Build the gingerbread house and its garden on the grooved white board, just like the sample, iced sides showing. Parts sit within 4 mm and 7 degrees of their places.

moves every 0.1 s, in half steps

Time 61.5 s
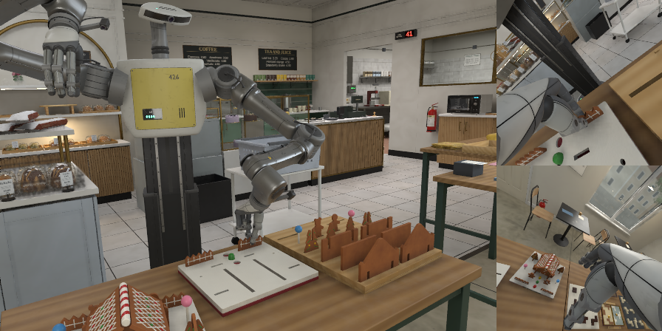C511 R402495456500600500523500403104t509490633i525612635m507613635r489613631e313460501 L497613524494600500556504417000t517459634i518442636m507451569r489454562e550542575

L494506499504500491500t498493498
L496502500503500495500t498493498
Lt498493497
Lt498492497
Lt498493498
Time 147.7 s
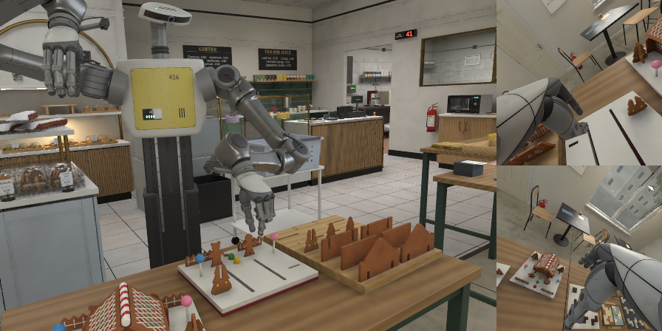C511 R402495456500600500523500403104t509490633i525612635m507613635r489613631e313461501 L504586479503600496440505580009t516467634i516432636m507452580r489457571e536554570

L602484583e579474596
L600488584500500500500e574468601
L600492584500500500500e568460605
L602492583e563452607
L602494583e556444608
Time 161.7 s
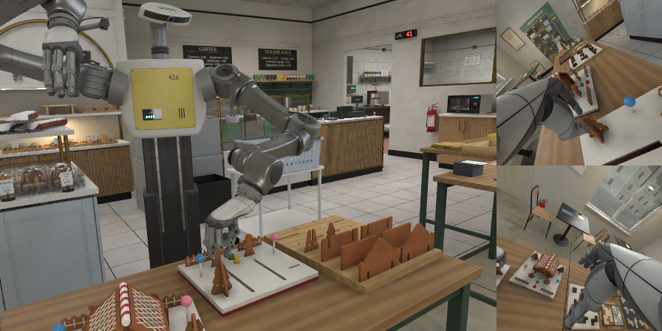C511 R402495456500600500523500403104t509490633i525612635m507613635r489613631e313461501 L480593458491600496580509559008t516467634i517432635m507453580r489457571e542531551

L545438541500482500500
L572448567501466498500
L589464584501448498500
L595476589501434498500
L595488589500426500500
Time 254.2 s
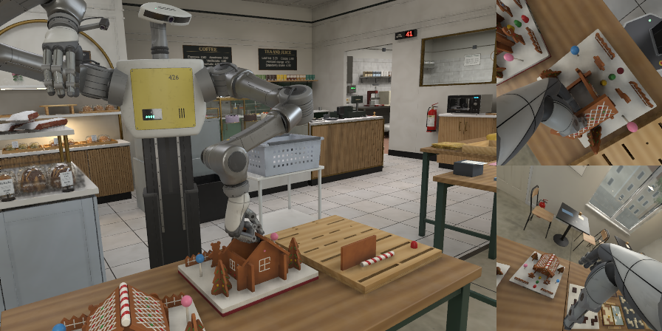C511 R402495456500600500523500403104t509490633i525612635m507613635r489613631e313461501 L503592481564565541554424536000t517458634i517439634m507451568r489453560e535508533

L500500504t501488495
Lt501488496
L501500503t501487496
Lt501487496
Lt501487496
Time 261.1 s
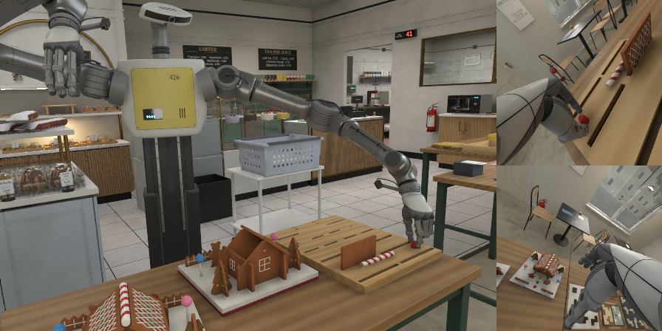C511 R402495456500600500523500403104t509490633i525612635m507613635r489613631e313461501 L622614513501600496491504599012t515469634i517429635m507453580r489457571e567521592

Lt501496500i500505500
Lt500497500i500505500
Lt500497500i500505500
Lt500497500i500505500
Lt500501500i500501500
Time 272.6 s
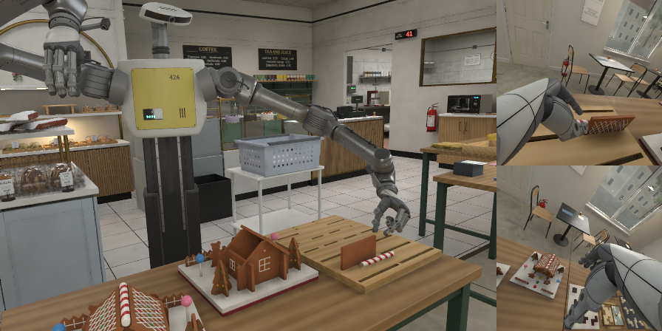C511 R403495456500600500523500403104t509490633i525612635m507613635r489613631e313461501 L594601506439564454440500580009t516468634i517432635m507453580r489457572e566528610

L491518496501498498500
L491508496
L494502499
hold
hold
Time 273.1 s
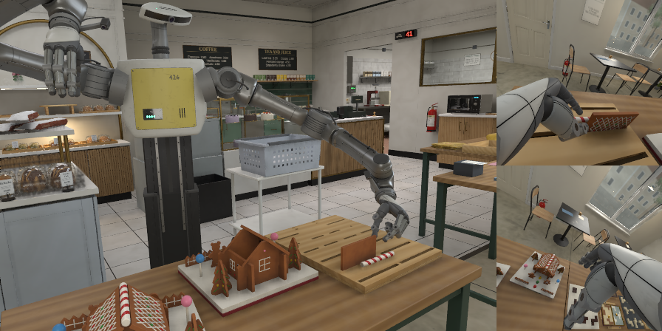C511 R402495456500600500523500403104t509490633i525612635m507613635r489613631e313461501 L593606505439565453439501580009t516468634i517432635m507453580r489457572e565530609

hold
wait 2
L496494500
L496492500
hold
hold
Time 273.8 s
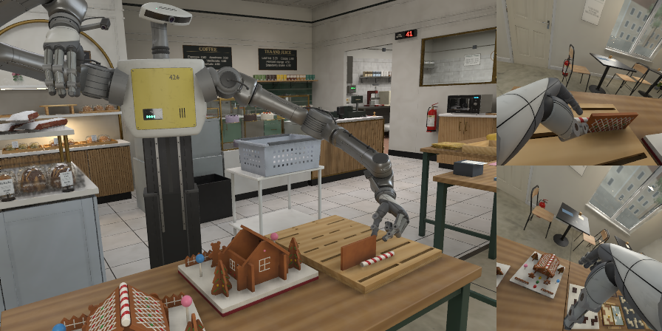C511 R402495456500600500523500403104t509490633i525612635m507613635r489613631e313461501 L593605504439565453439501580009t516468634i517432635m507453580r489457572e565529609

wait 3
L492502498
L486508496
L484512492
L481514489
L479516488
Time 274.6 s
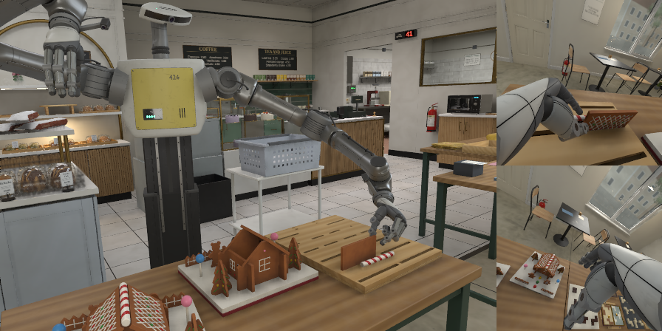C511 R402495456500600500523500403104t509490633i525612635m507613635r489613631e313461501 L590608502439564453440501580009t516468634i517432635m507453580r489457572e564532608

L481514489
L487508494
L490504498t500498500i500501500
Lt501495500i500505500
Lt501495500
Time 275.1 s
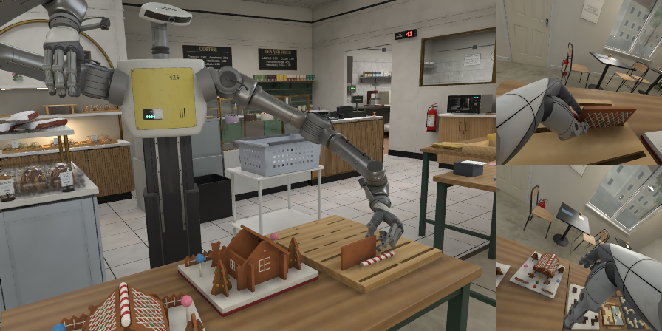C511 R402495456500600500523500403104t509490633i525612635m507613635r489613631e313461501 L588611500439565453439501580007t516466634i517433636m507453580r489457572e563534607

Lt501495500i501505500
Lt501496500i501505500
Lt501496500i501505500
Lt501496500i500505500
Lt500496498i500504498
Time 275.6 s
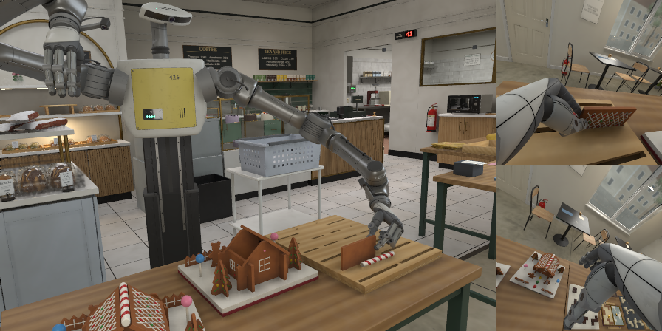C511 R402495456500600500523500403104t509490633i525612635m507613635r489613631e313461501 L588611500439565453439501580000t517461635i518439636m507453580r489457572e563533607

L497498501t501490496i502510496m500500497r500500497
Lt502484494i503516493
Lt502483494m500500496r500500497
Lt501484494m500500497r500500497
Lt501484495m500500497r500500497
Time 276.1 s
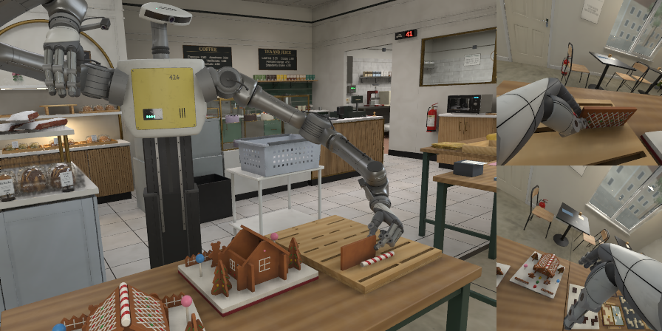C511 R402495456500600500523500403104t509490633i525612635m507613635r489613631e313461501 L588611500439565453439501580000t517459634i518441635m507453576r489457568e563534606

Lt501484495m500500497r500500497
Lt501484495m500500497r500500497
L499496502t501484494m500500497r500499497
L499490502t501485494m500500497r500499497
L497480501t501485494m500500497
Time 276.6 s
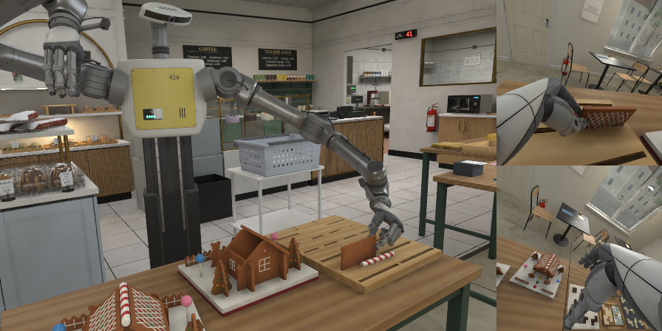C511 R402495456500600500523500403104t509490633i525612635m507613635r489613631e313461501 L588610500439565453439501580000t517459634i518440635m507452571r489456563e563533607

L496470503t501485494m500500497r500499498
L496462503500502500500t501485494m500499498
L497452501t501485494m500499498r500498499
L494444499500504500500t501485495e520456505
L484430497502512501500t501485495e522446499
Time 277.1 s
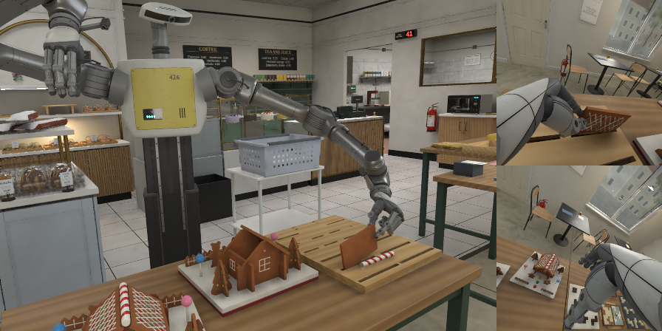C511 R402495456500600500523500403104t509490633i525612635m507613635r489613631e313461501 L587600500439565455441500580000t517459634i518440635m507451568r489454560e567525610

L474420494504522502500t501484495e521446492
L464428492505532503500t501484494e515460478
L456440490507542503500t501484494
L452452489510550502500t501485494
L453460487511552501500t501485494
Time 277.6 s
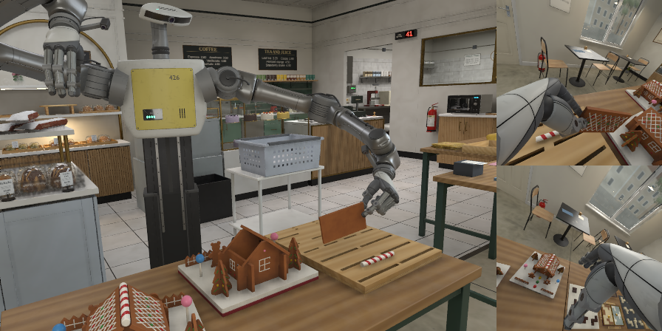C511 R402495456500600500523500403104t509490633i525612635m507613635r489613631e313461501 L578584499428566479468494595000t517459634i518440635m507451567r489453560e570515604

L454468485511554501500t501485494
L454474485511554501500t501485495
L456480486509554500500t501485495
L457482489510554498500t501485495i503516494
L455484488511554496500t501484494
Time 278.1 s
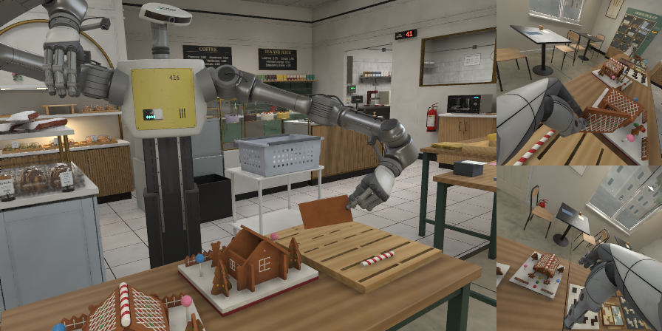C511 R402495456500600500523500403104t509490633i525612635m507613635r489613631e313461501 L568579497427566516510487599000t517459634i518441635m507451567r489453560e566516583

L454484490511554496500t501484494e458490383
L452484489509556495500t501484494
L452484489510556493500t501485494
L450488490510554493500t501485494i501516493
L449486491508554493500t501485494
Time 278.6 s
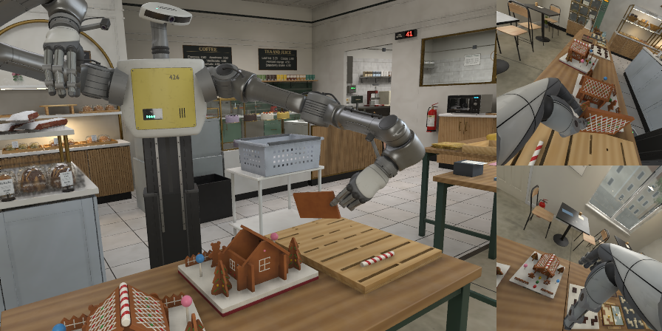C511 R402495456500600500523500403104t509490633i525612635m507613635r489613631e313461501 L557575495450566557558476578000t517459634i518441635m507451567r489453560e555514556

L448486493508556493500t501485494
L447488495506556492500t501484495i503515494
L445488494507554490500t501484495
L444488496505554489500t501484495
L446490497504554491500t501484494e455490455
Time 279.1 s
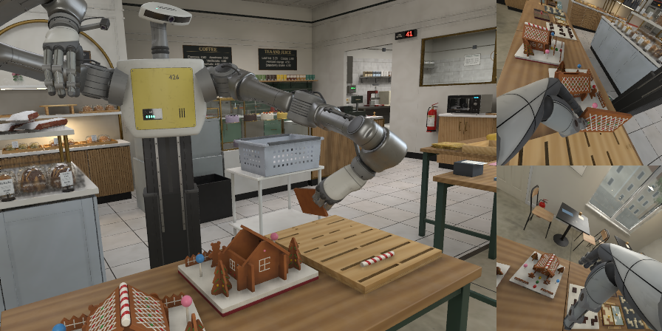C511 R402495456500600500523500403104t509490633i525612635m507613635r489613631e313461501 L546573493489564576585467541000t517459634i519441635m507451567r489453560e543512541

L447492500504554491500t501484494e460486457
L447490500502552490500t501484494e470478464
L449490500502552490500t501484494e471472467
L451492501501552489500t501484494e473468468
L451494501500550491500t501484494e471466467
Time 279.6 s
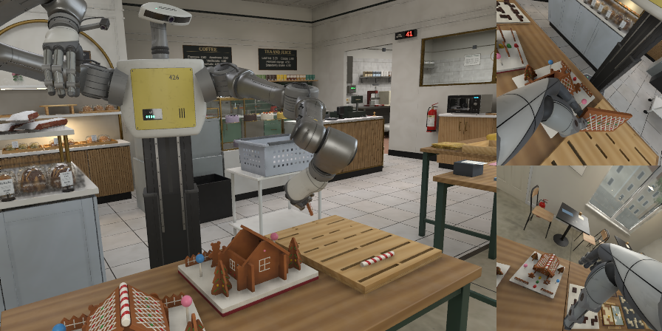C511 R402495456500600500523500403104t509490633i525612635m507613635r489613631e313461501 L535571491532561572591458495000t517459634i519441635m507451567r489453560e538505534

L451494501500550491500t502484494e471464469
L453494502498552490500t502484494e471464469
L453494502498552490500t502484494e466456469
L454496505495552491500t502484494e465454466
L454496505494550493500t502484494e472468476
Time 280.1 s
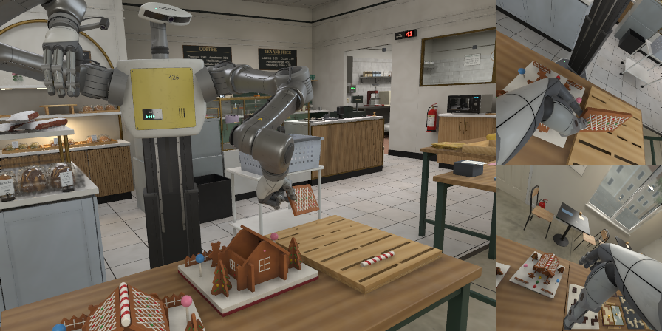C511 R402495456500600500523500403104t509490633i525612635m507613635r489613631e313461501 L524570490567558546574450455000t517459634i519441635m507451567r489453560e532493527

L455496506494550493500t502484494e477486483
L458498505494552493500t502484494e478490485
L457500506494552493500t502484494
L457498506493550492500t502484494
L460498506492550494500t502484494
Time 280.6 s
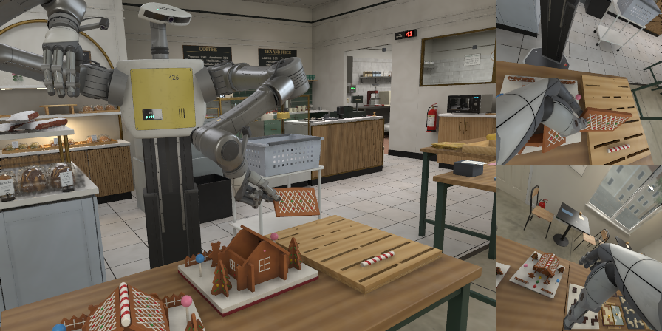C511 R402495456500600500523500403104t509490633i525612635m507613635r489613631e313461501 L513570489584554506542442430000t517459634i519441635m507451567r489453560e528489524

L462500506492552494500t502484494
L462502506491552496500
L462502506491550496500
L464502507491550496500
L465504508490552498500e486494491
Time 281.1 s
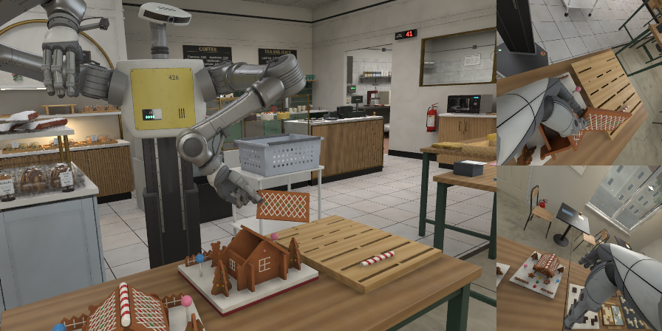C511 R402495456500600500523500403104t509490633i525612635m507613635r489613631e313461501 L502571488579549462504435424000t517459634i519441635m507451567r489453560e525487522

L466506506490552498500
L464506505489552499500
L463508505491552500500
L461516504491552500500
L458522505490552502500
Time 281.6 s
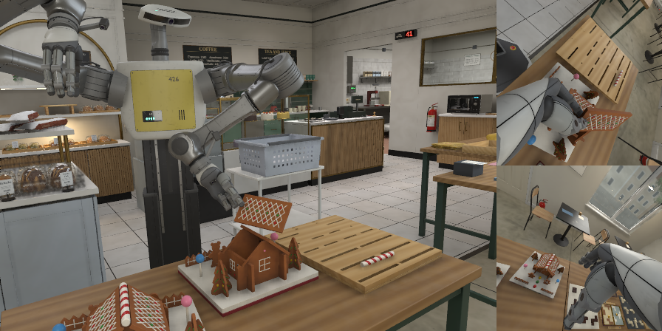C511 R402495456500600500523500403104t509490633i525612635m507613635r489613631e313462501 L491573487551543426469429437000t517459634i519441635m507451567r489453560e524487521

L457528506489548504500e501528503
L460534506490544502500e502542505
L470544508492536503500
L480552510495526502500
L492544507497516501500
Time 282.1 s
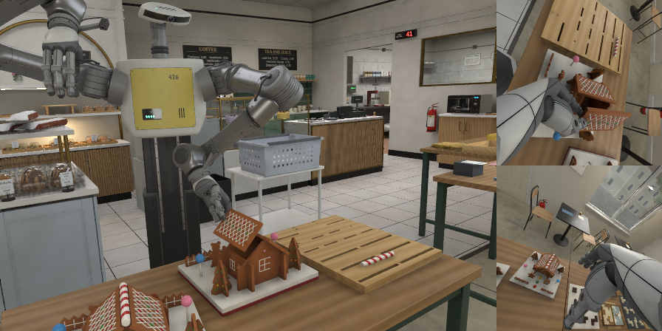C511 R402495456500600500523500403104t509490633i525612635m507613635r489613631e313461501 L480583487520538410451424457000t517459634i519441635m507451567r489453560e523497522

L499532506499508502500
L506524507
L506516507500502500500
L505508504
hold
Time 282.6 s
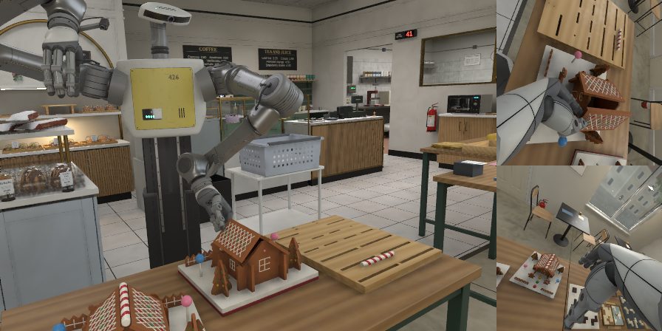C511 R402495456500600500523500403104t509490633i525612635m507613635r489613631e313461501 L480590488516537409449424460000t517459634i519441635m507451567r489453560e523501523

hold
hold
hold
hold
L505500504
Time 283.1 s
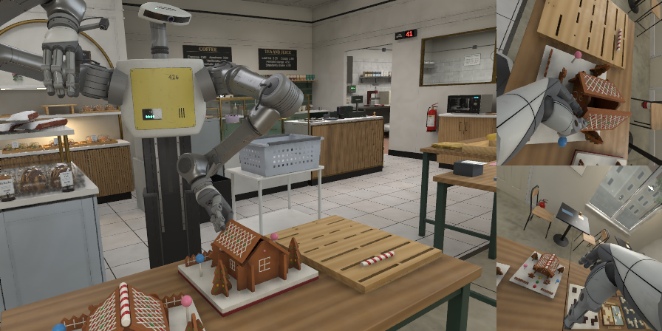C511 R402495456500600500523500403104t509490633i525612635m507613635r489613631e313461501 L480590488516538409449424460000t517459634i519441635m507451567r489453560e523501523

hold
hold
hold
L501502503
L503504504
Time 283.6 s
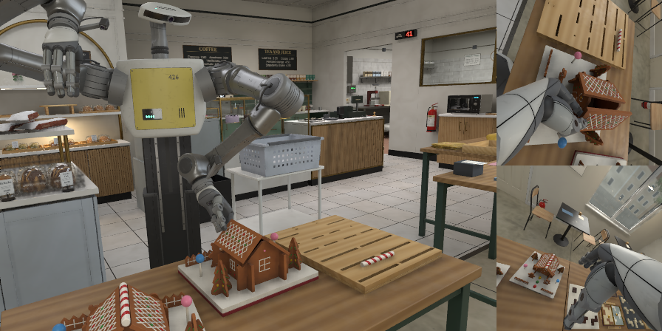C511 R402495456500600500523500403104t509490633i525612635m507613635r489613631e313461501 L480590488516538409449424460000t517459634i519441635m507451567r489453560e523501523

hold
hold
hold
hold
hold
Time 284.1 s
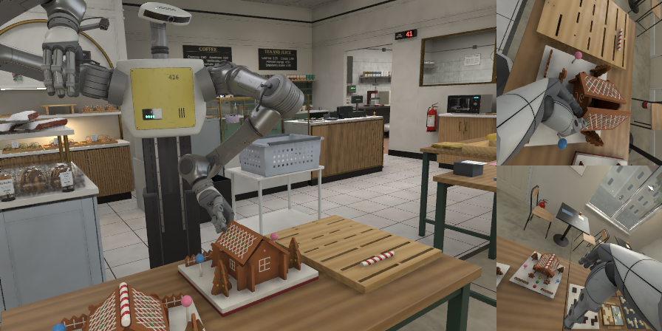C511 R402495456500600500523500403104t509490633i525612635m507613635r489613631e313461501 L481591489516538409449424460000t517459634i519441635m507451567r489453560e524502523

hold
L501500503491502505500
L501502503487504509500
L506506507490502507500
L509510509
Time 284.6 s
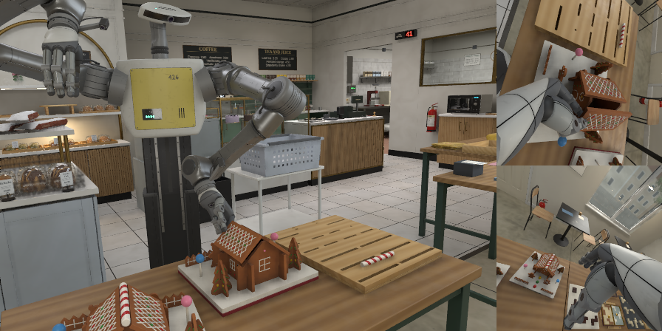C511 R402495456500600500523500403104t509490633i525612635m507613635r489613631e313461501 L481591489514533406452419465000t517459634i519441635m507451567r489453560e526504525

L510512507
L508510506
L508508506
L508508506
L506506505
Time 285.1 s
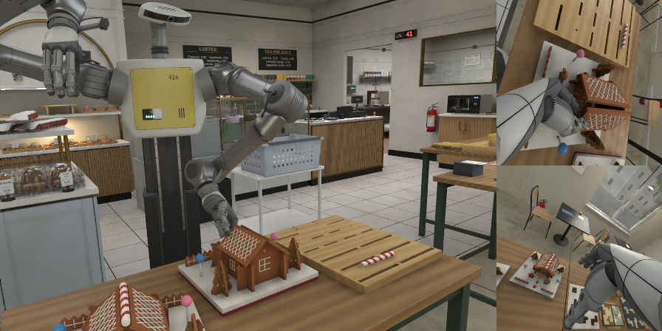C511 R402495456500600500523500403104t509490633i525612635m507613635r489613631e313461501 L483594490514532406452419465000t517459634i519441635m507451567r489453560e527506526

L503504504
L501504503
L499504502
hold
L499500502
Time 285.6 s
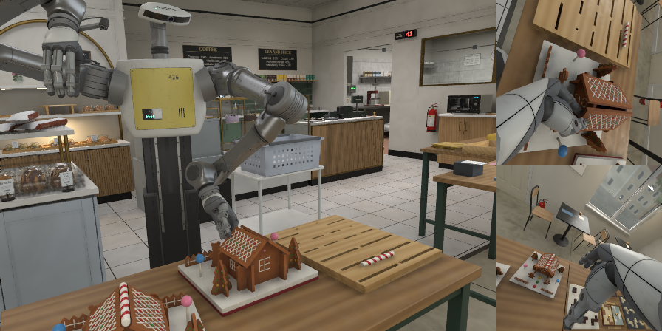C511 R402495456500600500523500403104t509490633i525612635m507613635r489613631e313461501 L483596490514532406452419465000t517459634i519441635m507451567r489453560e527507526

L499500502
hold
hold
hold
L500500504
Lt504484494
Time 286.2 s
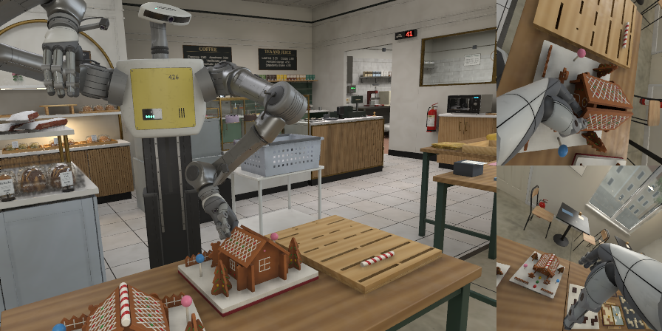C511 R402495456500600500523500403104t509490633i525612635m507613635r489613631e313461501 L483596490514532406452419465000t517459634i519441635m507451567r489453560e526507526

L500498504t505484494
Lt505483494
Lt505484494
Lt505484494
Lt505484494
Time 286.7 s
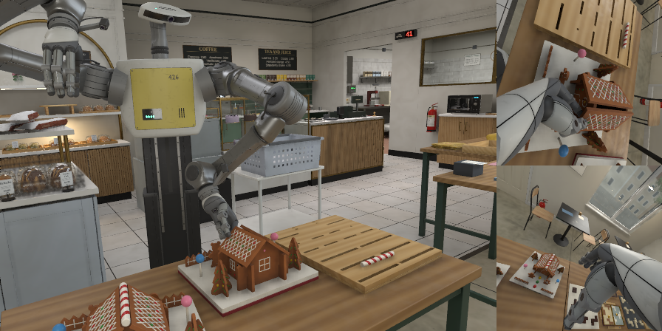C511 R402495456500600500523500403104t509490633i525612635m507613635r489613631e313461501 L483596490514532406452419465000t517459634i519441635m507451567r489453560e526507526

Lt504488496i501511496
Lt501496499i500504499
Lt500501500i500499500
hold
L499500502i500499500
Lt500500499
Lt500502500i500497500
Lt499506500i499492500m500501503r500501503
Lt499507500i499493500m500501505r500501506
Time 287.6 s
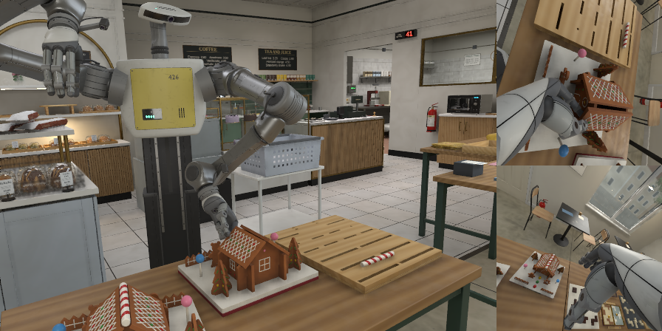C511 R402495456500600500523500403104t509490633i525612635m507613635r489613631e313461501 L483596490514532406452419465004t516464634i518436636m507452568r489454561e526507526

Lt499504500m500501509r500501506
Lt500501500i499499500r500501506
Lm500499504r500502505
L501498503m500500502
L499496511m500500502
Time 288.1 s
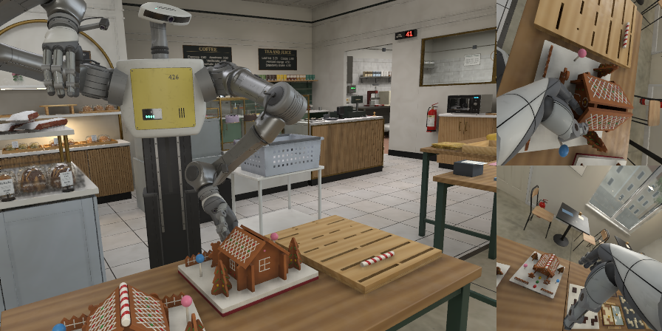C511 R402495456500600500523500403104t509490633i525612635m507613635r489613631e313461501 L483596490514532406452419465010t516468634i517431636m507452577r489456570e526507526

L499492522m500500502r500500501
L496486536m500500502
L497482545504500502500
L497476540521500503500
L498470528536500504500
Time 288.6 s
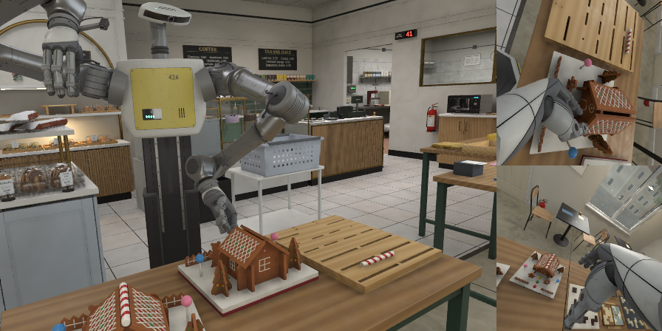C511 R402495456500600500523500403104t509490633i525612635m507613635r489613631e313461501 L482593499513538409453421460009t516468634i517431636m507453580r489456571e528505527

L498468508540500505500
L502470490537500506500
L502472481529500505500
L501476483519500502500
L502484490511500501500
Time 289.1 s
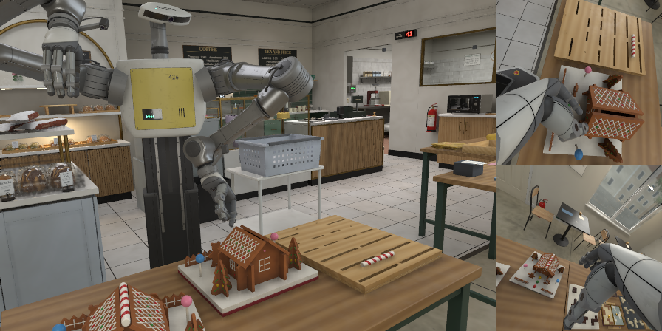C511 R402495456500600500523500403104t509490633i525612635m507613635r489613631e313461501 L482587498511563423456434439009t516468634i517431636m507453580r489456571e531489526

hold
hold
hold
L499492511t499503500i499496500
L501482522502496501500t499507500i500493500
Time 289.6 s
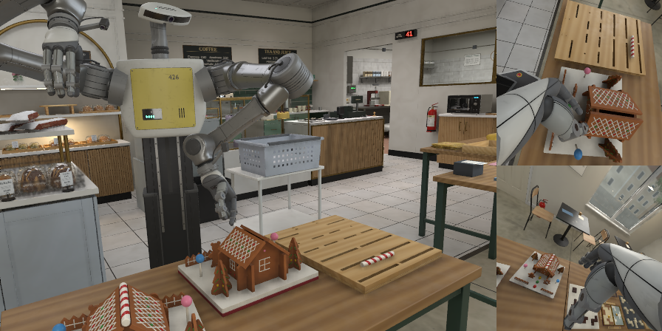C511 R402495456500600500523500403104t509490633i525612635m507613635r489613631e313461501 L482585498511565424456435438010t515468634i517431636m507453580r489456571e531487526

L511472534510488502500t499507500i500493500
L523468541519480507500
L541474539532466511500
L558482532541454517500
L569490523544448523500
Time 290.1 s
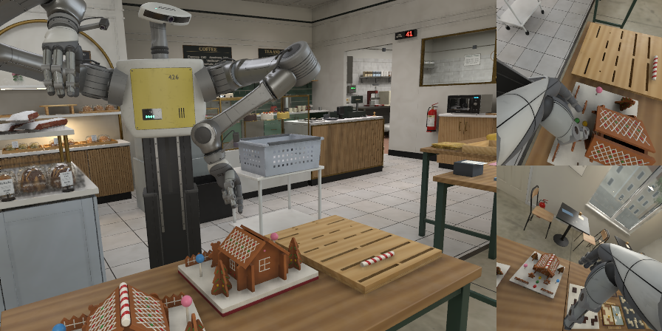C511 R402495456500600500523500403104t509490633i525612635m507613635r489613631e313461501 L490580508521580444478448418021t514475634i517424636m507453580r489456571e539477532

L574500517545448527500
L575508511542448533500
L575516509538446538500
L574526508533446542500
L570536506529448542500
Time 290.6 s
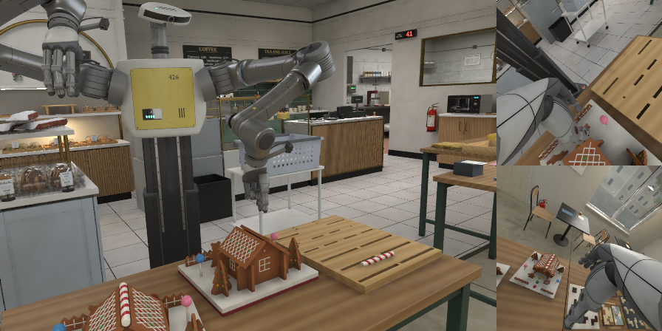C511 R402495456500600500523500403104t509490633i525612635m507613635r489613631e313461501 L509584512508599485533483407021t514475634i517424636m507453580r489456571e554477547

L556550504521458536500
L540558503513468528500e509560513
L520550505506482516500
L504534502502494505500
L496520500
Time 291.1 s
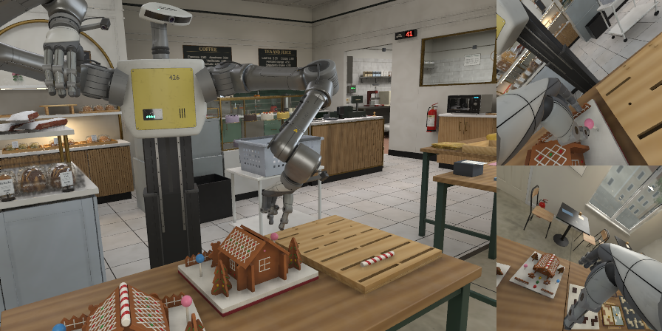C511 R402495456500600500523500403104t509490633i525612635m507613635r489613631e313461501 L517596513488599497556504418021t514475634i517424636m507453580r489456571e558490552

L496512503
L498506504
hold
L499498502
hold
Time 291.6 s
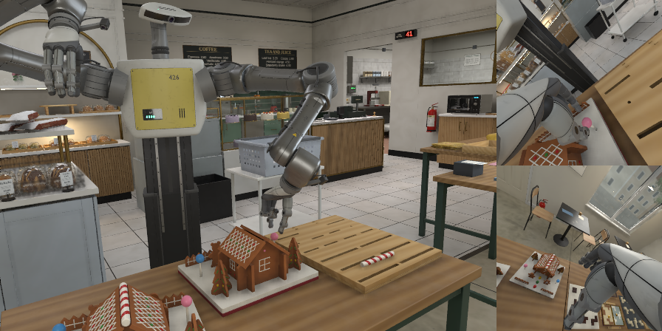C511 R402495456500600500523500403104t509490633i525612635m507613635r489613631e313461501 L517598513489599497556504417021t514475634i517424636m507453580r489456571e557491552

hold
hold
L497498501
hold
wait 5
L492506498509498491500
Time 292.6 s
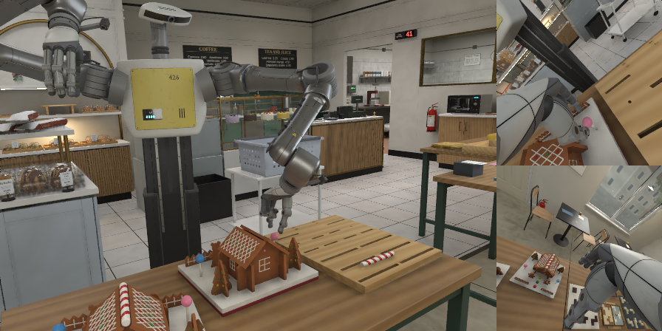C511 R402495456500600500523500403104t509490633i525612635m507613635r489613631e313461501 L517598513489599497556504417021t514475634i517424636m507453580r489456571e557491552

L487516494515498483500
L489524495513500486500
L496526500
L500520504
L500512504t500498500i499502500
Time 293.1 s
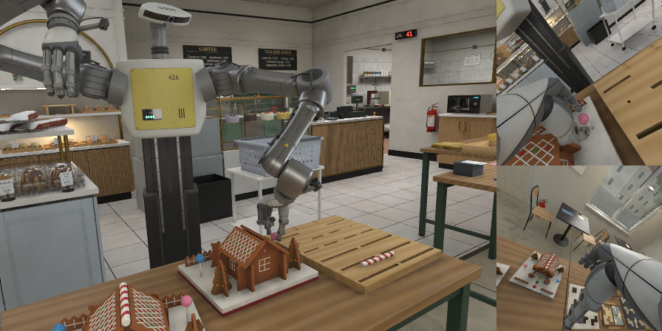C511 R402495456500600501523501403104t509490633i525612635m507613635r489613631e313461501 L515604512497600505557506418021t514475634i517424636m507453580r489456571e552496545

Lt501495500i500505500
L498502504i500506500
Lt501496500i500506500
Lt500496500i500506500
Li500506500
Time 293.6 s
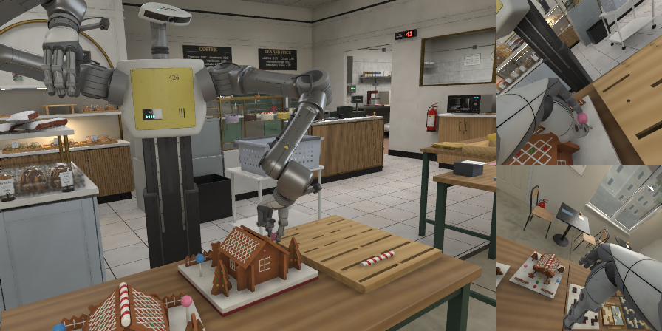C511 R402495456500600500523500403104t509490633i525612635m507613635r489613631e313461501 L515605512497600505557506418011t515469634i516431636m507453580r489456571e552497545

Lt500501500i500502499
Lt500496499i501505498r500500499
Lt501491497i502509497m500500497r500500497
Lt501490498i501508498
L499498502t501491498m500500496r500500497
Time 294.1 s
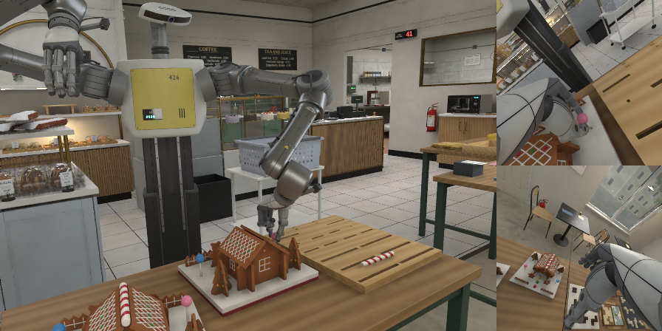C511 R402495456500600500523500403104t509490633i525612635m507613635r489613631e313461501 L515605513497600505557506418010t515469634i517433635m507453577r489456569e552497545

Lt501492498m500500497r500500497
Lt500492498m500500497r500500497
Lt500492498m500500497r500500497
hold
Lt500492498m500500497r500499497
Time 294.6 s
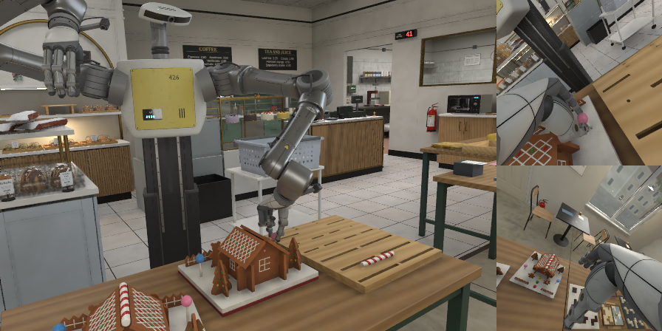C511 R402495456500600500523500403104t509490633i525612635m507613635r489613631e313461501 L515605512497600505557506418010t515468634i517433635m507452573r489456564e552497545

L496498500
L495498497t500492498m500500497r500499497
L495498497
L494498499t500492498m500499497r500499498e490496489
L496498500e493498492
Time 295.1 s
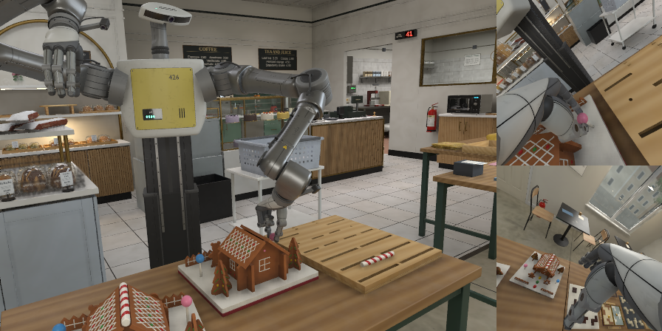C511 R402495456500600500523500403104t509490633i525612635m507613635r489613631e313461501 L514605512497600505557506418010t515468634i517433635m507452568r489455560e551497544

hold
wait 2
Lt500496499i500504499
Lt500499500i500501500
Lt500501500i500499500
hold
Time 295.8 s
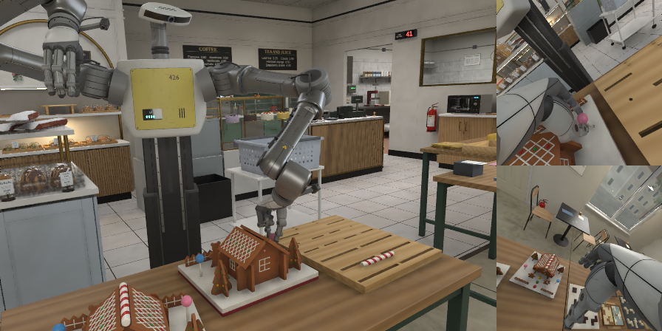C511 R402495456500600500523500403104t509490633i525612635m507613635r489613631e313461501 L514605512497600505557506418012t515470634i516432636m507451568r489454560e551497544

Lt500501500i500499500
Lt500501500
Lt500502500i500498500
hold
Li500496500m500501505r500501504
Lm500501506r500502506
Lt500501500i500497500m499500506r500503507
